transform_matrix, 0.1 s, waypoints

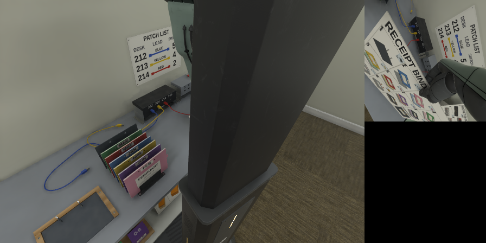R 365 -438 1107, 2 -50 -87, 82 51 -27, 0, tips 21 48 148, 28 64 150, 11 62 149, -13 52 67. Base. Camera -260 237 1552, 63 -39 -67, -53 -85 0
matrix: -0.577 0.816 0.017 0.365 0.705 0.508 -0.495 -0.438 -0.413 -0.274 -0.869 1.107; gripper: 0.000; thumb: 0.021 0.048 0.148; index: 0.028 0.064 0.150; middle: 0.011 0.062 0.149; ring: -0.013 0.052 0.067
base: 0.000 0.000 0.000

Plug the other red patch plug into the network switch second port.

matrix: -0.541 0.841 -0.015 0.353 0.738 0.466 -0.488 -0.414 -0.403 -0.275 -0.873 1.107; thumb: 0.025 0.083 0.131; index: 0.026 0.046 0.141; middle: 0.007 0.049 0.140; ring: -0.013 0.051 0.068
